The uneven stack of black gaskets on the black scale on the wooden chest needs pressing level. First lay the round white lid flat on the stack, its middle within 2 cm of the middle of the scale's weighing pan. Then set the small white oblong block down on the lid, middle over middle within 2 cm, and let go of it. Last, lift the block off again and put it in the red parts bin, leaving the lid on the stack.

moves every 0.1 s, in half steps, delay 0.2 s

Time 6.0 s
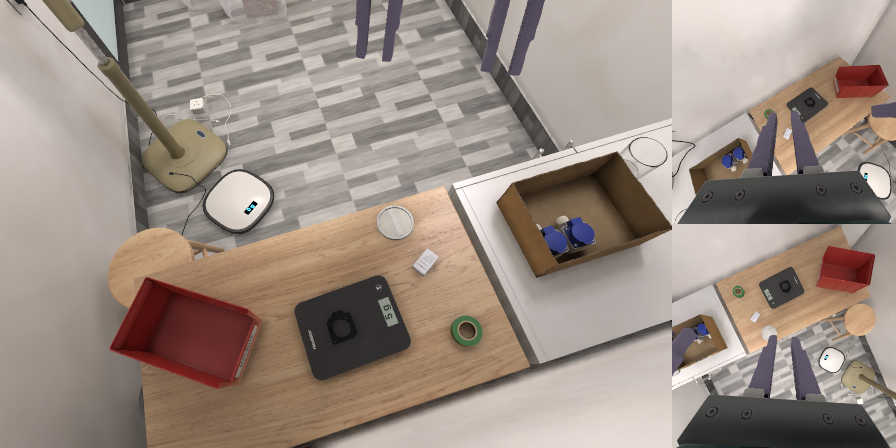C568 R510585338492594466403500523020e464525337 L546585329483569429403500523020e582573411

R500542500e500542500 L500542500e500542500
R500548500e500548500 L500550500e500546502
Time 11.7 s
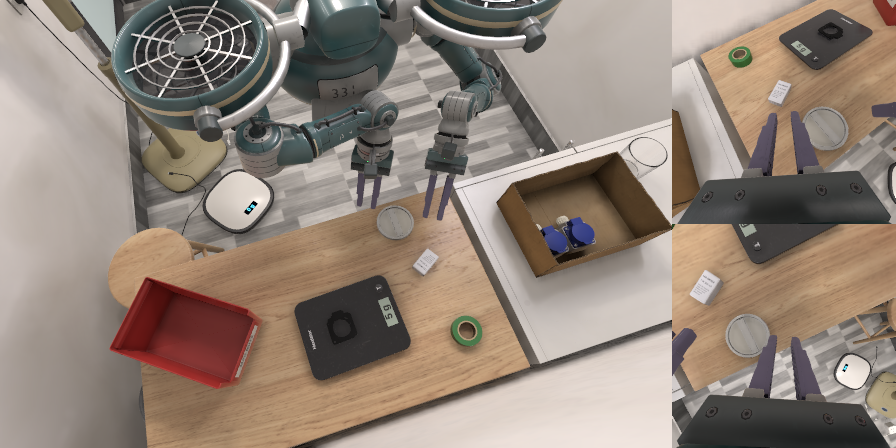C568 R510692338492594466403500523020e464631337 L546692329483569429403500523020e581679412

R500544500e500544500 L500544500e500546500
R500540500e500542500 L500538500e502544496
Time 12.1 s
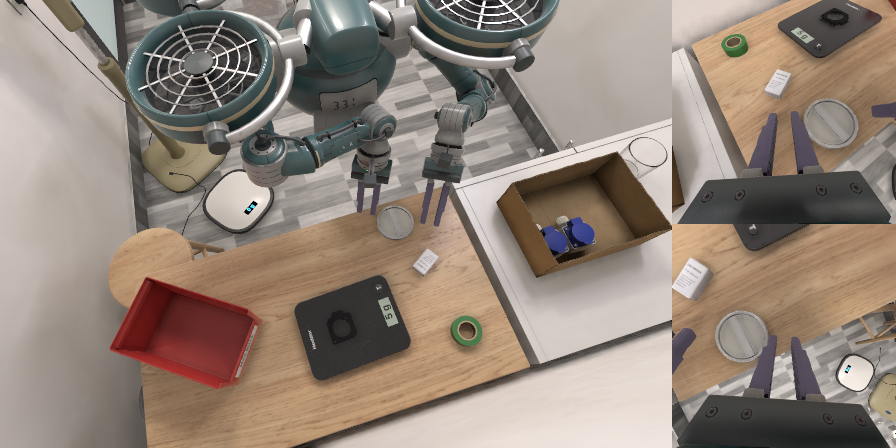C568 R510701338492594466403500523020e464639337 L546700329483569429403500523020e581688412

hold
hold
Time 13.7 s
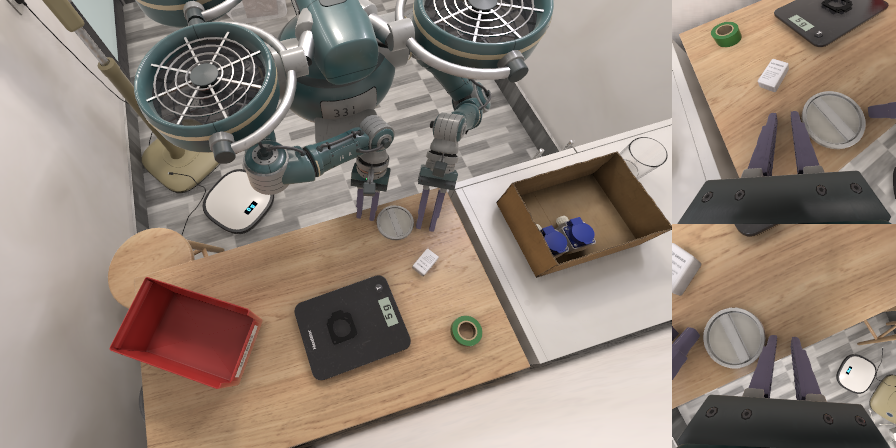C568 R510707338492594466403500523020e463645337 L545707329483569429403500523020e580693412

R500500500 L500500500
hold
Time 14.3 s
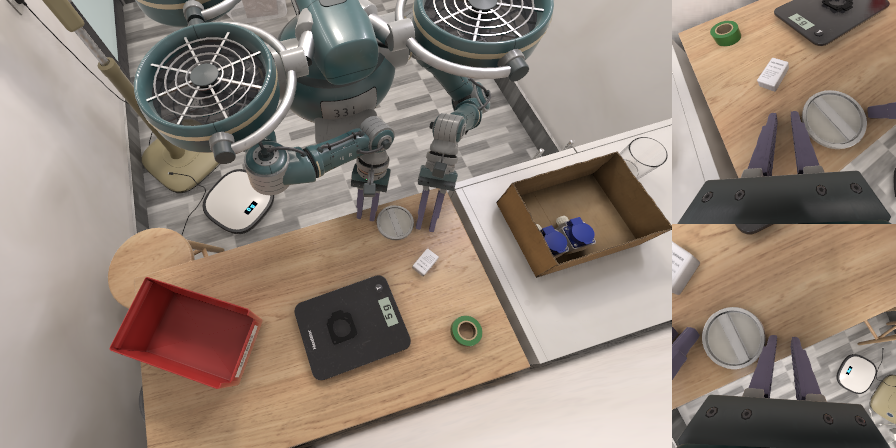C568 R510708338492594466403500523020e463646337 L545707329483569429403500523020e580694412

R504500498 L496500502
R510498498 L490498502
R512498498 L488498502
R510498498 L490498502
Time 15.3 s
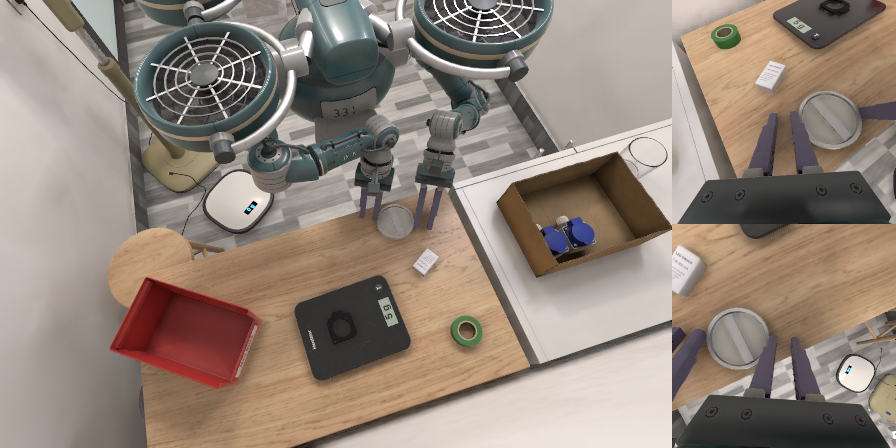C568 R511705338491594467403499523020e465645338 L543704329484569429403500523019e580694410

R504474498e498494500 L494472502
R504488500
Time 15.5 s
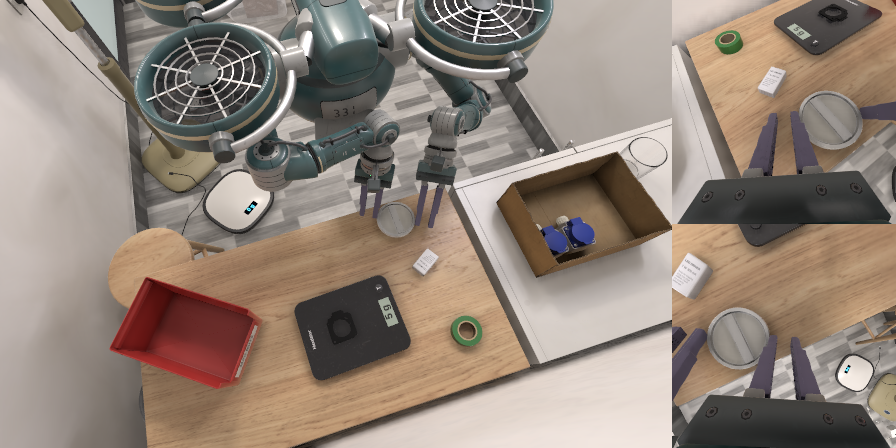C568 R511702337491594467403499523020e465643338 L543701329484569429403501523019e580693408

hold
hold
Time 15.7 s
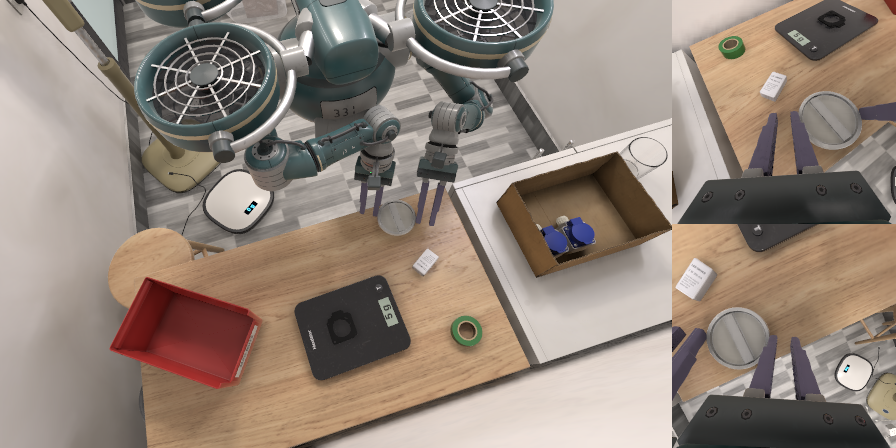C568 R511699337491594467403499523020e465643338 L543698329484569429403501522019e580691406

hold
R494496478498498498500 L484498482500500502500
R482494454498496498500 L474496462500496502500
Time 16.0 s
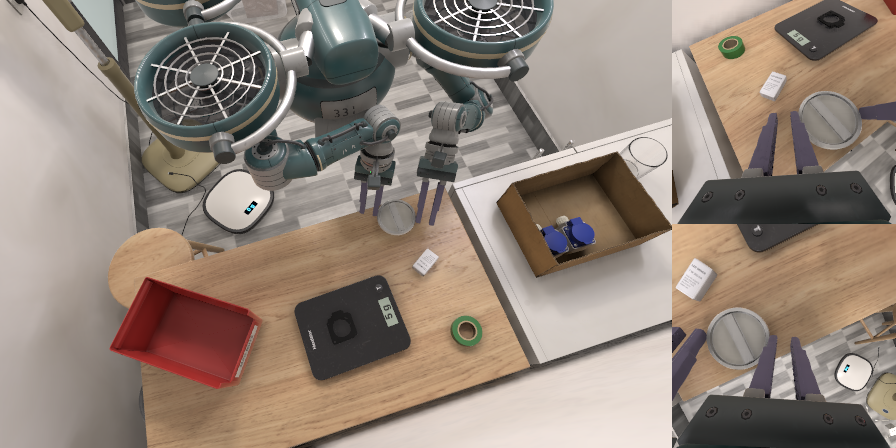C568 R511699337491594467403499523020e465642338 L543698329484569429403500523019e580691406

R466492426498492498500e440508484 L458492438500494502500
R458490408500490498500 L450490422500492502500
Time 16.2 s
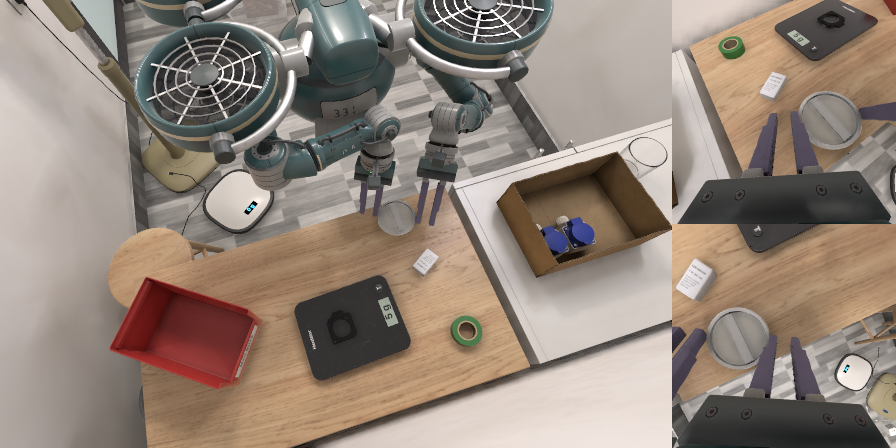C568 R511699337491594467403499522020e464642337 L543698328484569429402500522019e580692405

R452490400500488498500 L446490414500490502500
R452492396500488498500 L444492412500490502500e448472418
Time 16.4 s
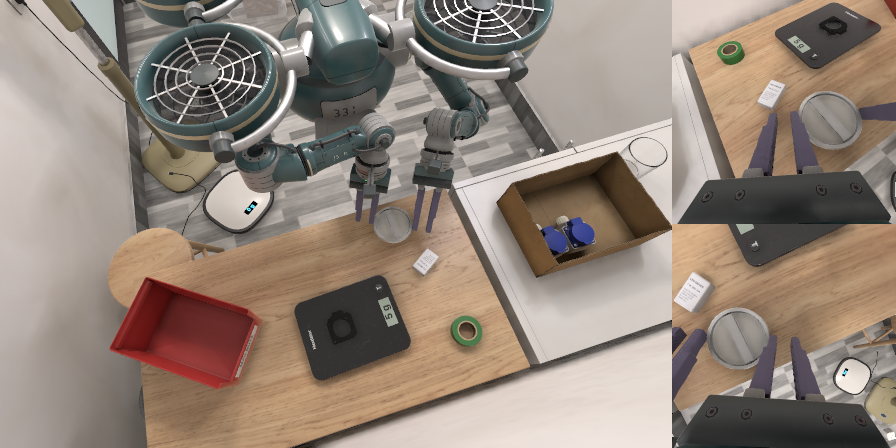C568 R508699330492594466402499520020e459643336 L540698323486569429402500520019e576691398

R452494396498486498500 L442494412500490502500e458458424
R452496396498486498500 L444496412500490502500e466444430
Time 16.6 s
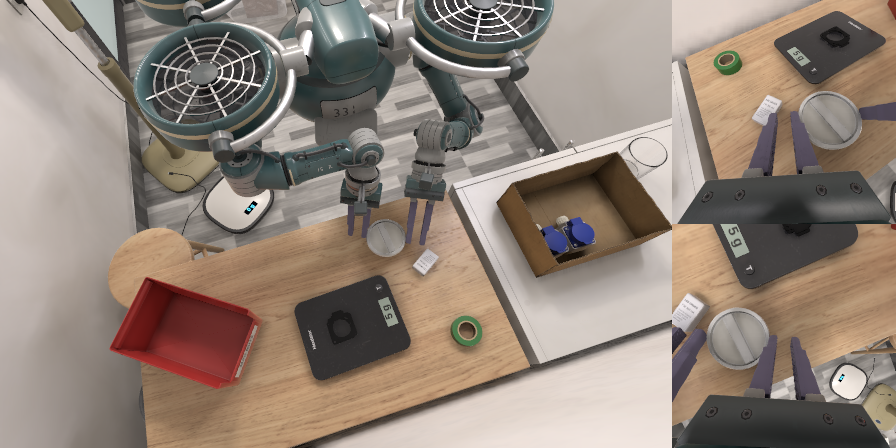C568 R503698321493594467401499517020e452643335 L535697314489569428401500516019e570690390

R454498396498488498500 L444498412500490502500e464436434
R454502396498488498500 L442502412498490502500e458432438
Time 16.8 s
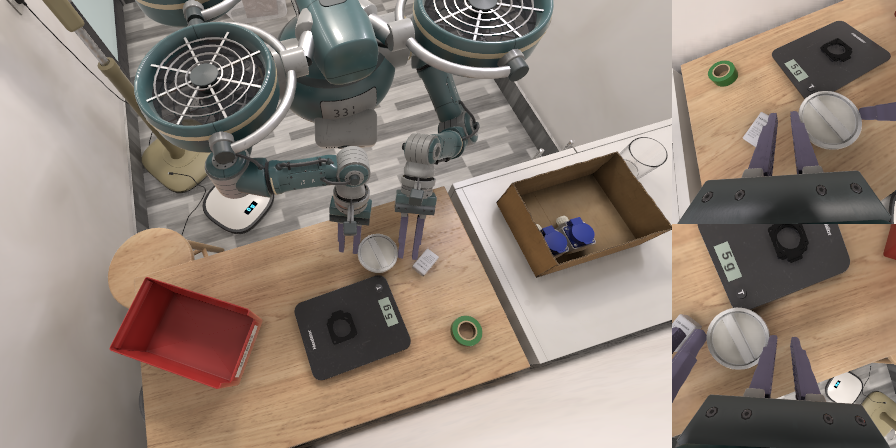C568 R498697311495594466401499513020e446644335 L530696306492569428401500512019e566686383

R454504396498488498500 L442504412498490502500e448430444
R454504398498486498500 L442504414498492502500e434426448
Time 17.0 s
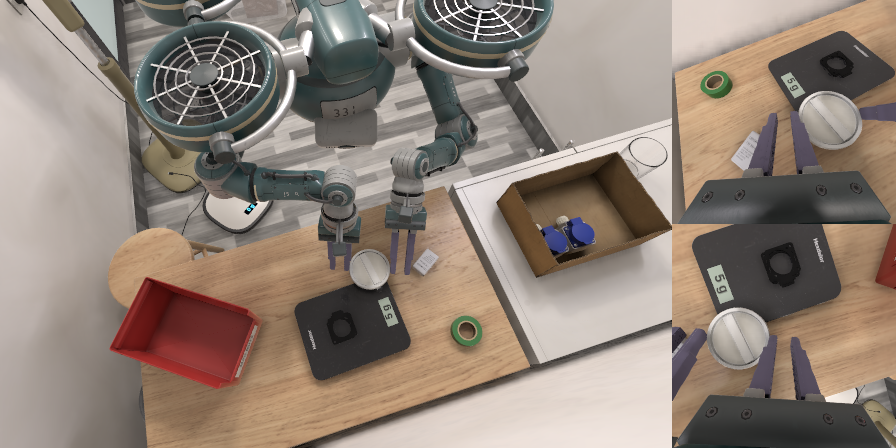C568 R493697301496594466400499509020e441644335 L526696297495570428400500508019e563680376

R458504406498488498500 L446504418498492502500e422430458
R462506414498488498500 L450504426498492502500e410434468
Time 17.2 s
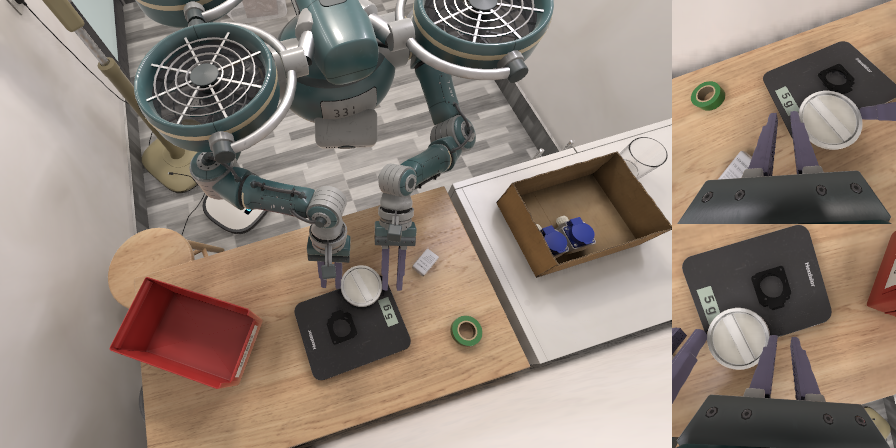C568 R489698293497594466400499506019e439645335 L522697291497569428400501505019e558673370

R472512434 L460508444e416452480
R482516454498494498500 L470512460498496504500e428466492
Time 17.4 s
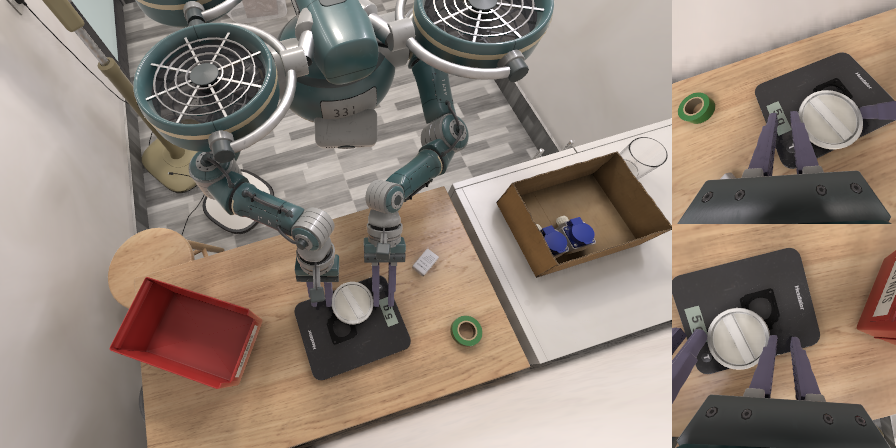C568 R483698282499594466400499502020e439645335 L516698280500569428400501501019e551666366

R494520474498496498500 L480520478e452482498
R500522486 L488520488
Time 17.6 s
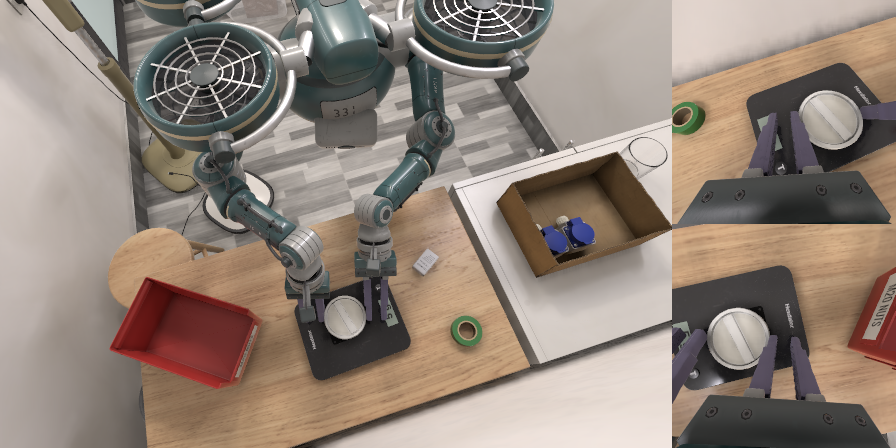C568 R479699274500594466400499499020e441646335 L513698274502569428400501498019e542661364

R502516494 L492514494500502502500
hold
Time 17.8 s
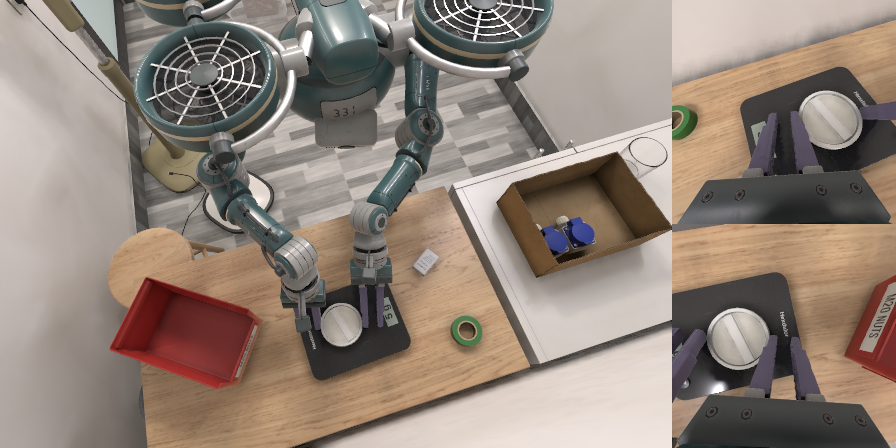C568 R478701271500594466400500498020e442647335 L511700272503569428400501496019e536659364

R498502498 L500500498
R490502498 L506500500
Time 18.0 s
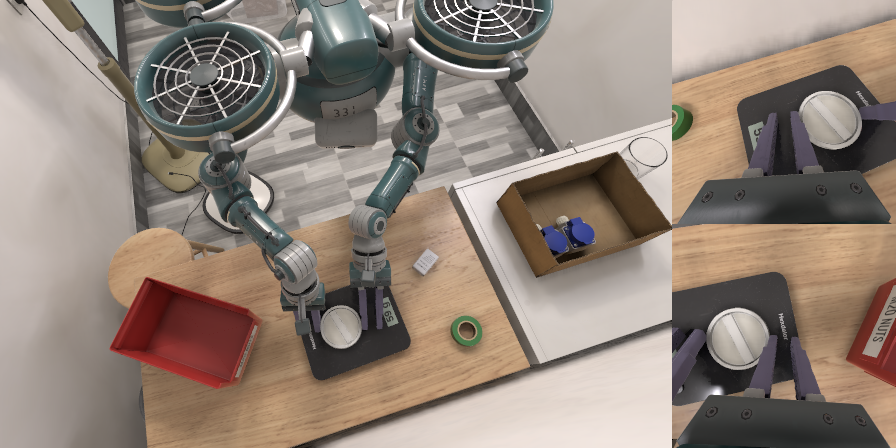C568 R478703271500594465400499497020e442648334 L511702271503569428400500496019e535659364

L508500500
hold
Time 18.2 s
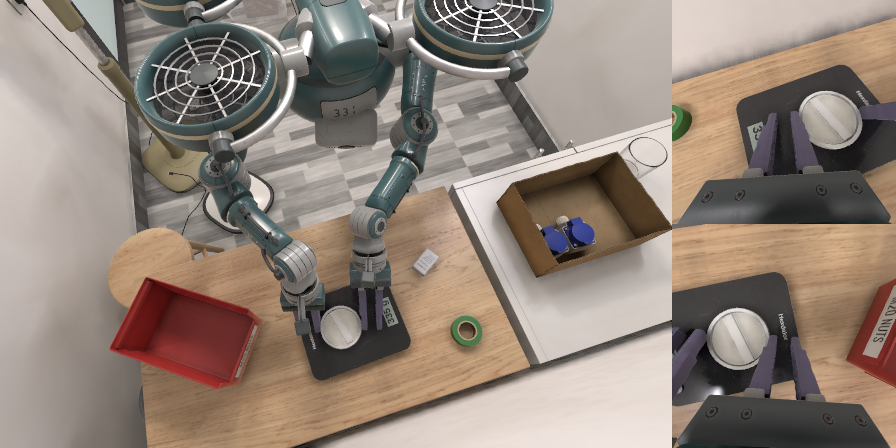C568 R478703271501594465400500497020e442648334 L511702271502569428400500497019e535658364

R498500500
L502500500
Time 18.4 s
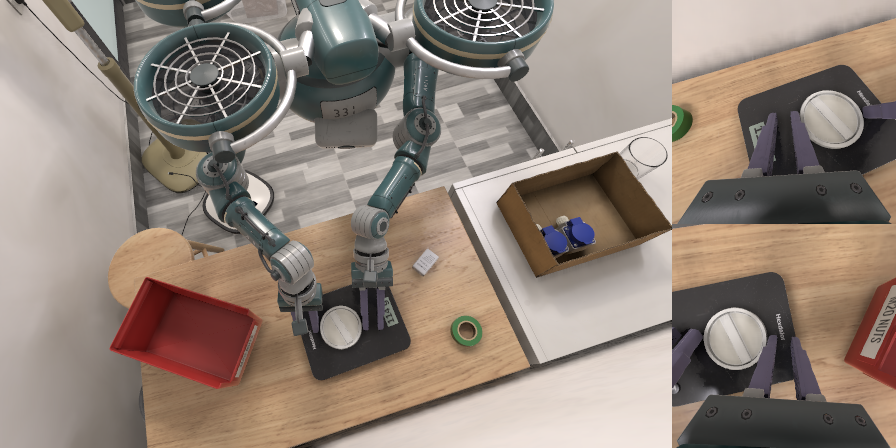C568 R476703271501594465400500497020e441648335 L512702271502569428400500497020e536659364

hold
hold
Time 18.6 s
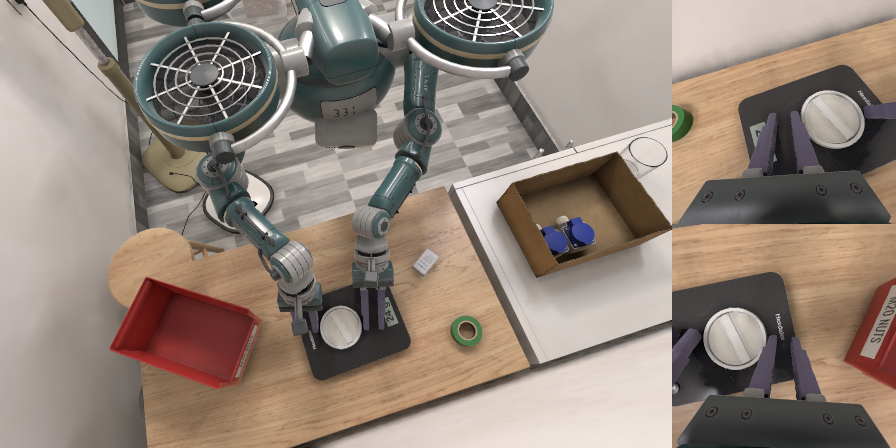C568 R476703271501594465400500497020e441648335 L512702271502569428400500497020e536659364

R508478504 L504484514500500500520
R520456512500498500540 L512470532
